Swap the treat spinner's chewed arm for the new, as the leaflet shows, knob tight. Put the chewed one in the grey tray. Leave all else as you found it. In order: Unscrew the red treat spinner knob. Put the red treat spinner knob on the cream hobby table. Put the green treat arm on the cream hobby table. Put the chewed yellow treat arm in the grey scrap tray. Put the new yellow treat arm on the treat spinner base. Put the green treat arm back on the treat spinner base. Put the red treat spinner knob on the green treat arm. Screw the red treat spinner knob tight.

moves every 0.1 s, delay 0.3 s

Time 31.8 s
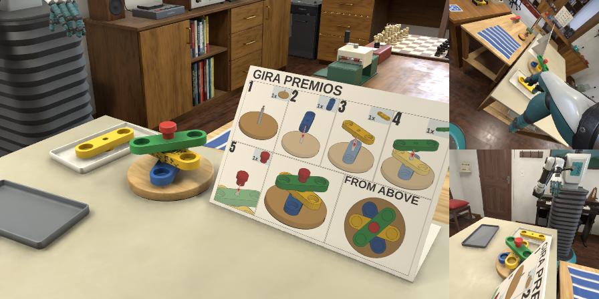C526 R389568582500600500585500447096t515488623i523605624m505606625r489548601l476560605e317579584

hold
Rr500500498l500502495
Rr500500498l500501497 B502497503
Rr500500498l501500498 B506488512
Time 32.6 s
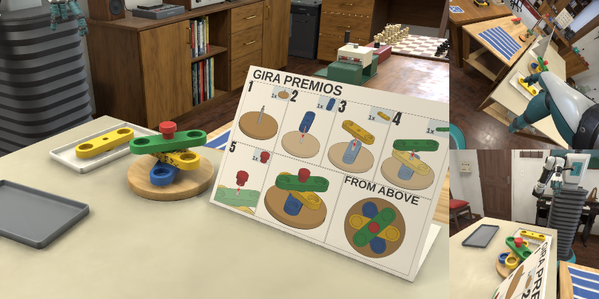C526 R391567581500600499587499450096t515488623i524605624m506606625r490539568l479539560e319579578

B530447555
B531445557
B531446556
B529449553
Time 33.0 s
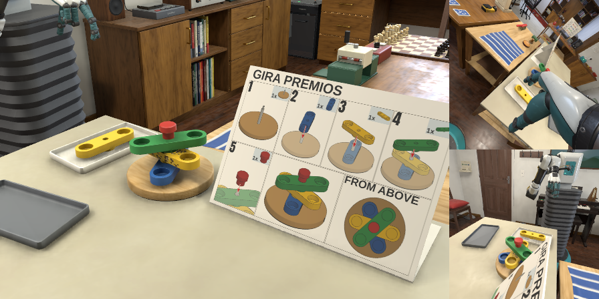C526 R404568566500600500593500463096t515488623i524605624m506606625r490540567l479539560e333579555

B525455547
B521463539
B515472529
B509483517
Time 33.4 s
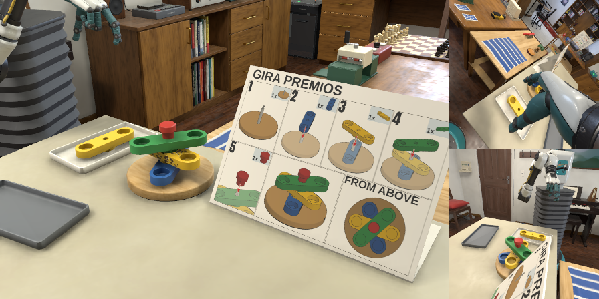C526 R421568554500600501598500480096t515488623i524605624m506606625r490540567l479539560e352579534

hold
hold
hold
hold
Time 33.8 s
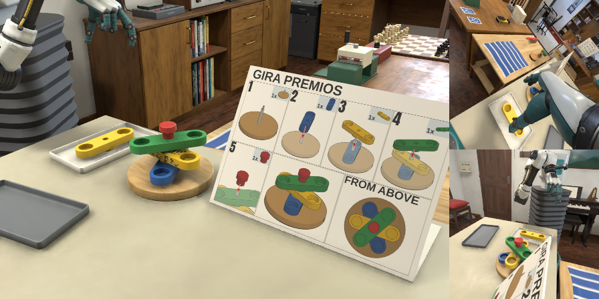C526 R426568551500600500599500484096t515488623i524605624m506606625r490540567l479539560e360580527

hold
hold
hold
hold
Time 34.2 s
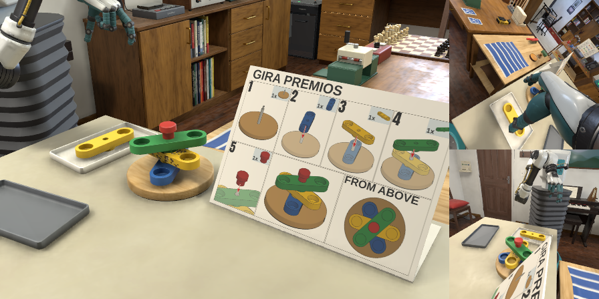C526 R425568552500600500599500484096t515488623i524605624m506606625r490540567l479539560e359579526

hold
hold
hold
hold
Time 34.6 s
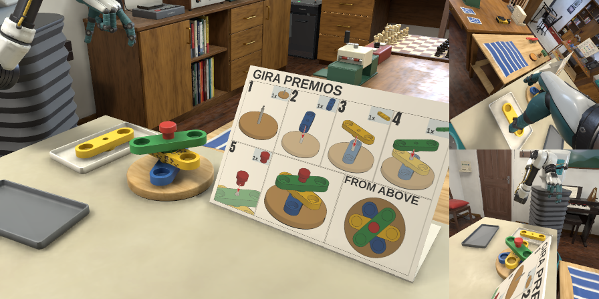C526 R425568552500600500599500484096t515488623i524605624m506606625r490540567l479539560e359579526

R500499502
R502499503501500499500
R504499504503500499500
R505499505504501498500
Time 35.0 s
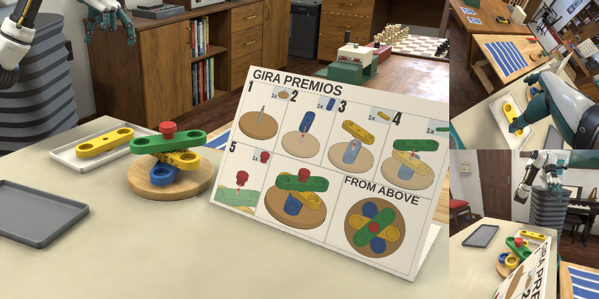C526 R425568552500600500599500484096t515488623i524605624m506606625r490540567l479539560e359579526

R507499506506501498500
R509499508507501497500
R512498509509502497500
R513498510511503496500
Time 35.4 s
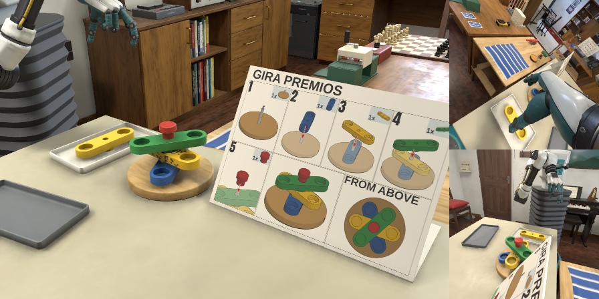C526 R428568553503600506599498483096t515488623i524605624m506606625r490540567l479539560e359579526

R515498511513503496500
R515498512514503496500
R517497513516503495500
R518495513518504495500
